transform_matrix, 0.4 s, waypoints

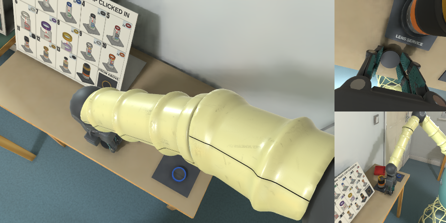R 605 113 757, 0 0 -100, -22 -98 1, 45. Camera 429 -64 1460, 41 4 -91, 26 -96 8
matrix: 0.975 -0.220 -0.004 0.605 -0.220 -0.975 -0.005 0.113 -0.003 0.005 -1.000 0.757; gripper: 0.045

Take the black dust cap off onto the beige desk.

matrix: 0.977 -0.211 -0.003 0.605 -0.211 -0.977 -0.004 0.113 -0.002 0.004 -1.000 0.756; gripper: 0.062
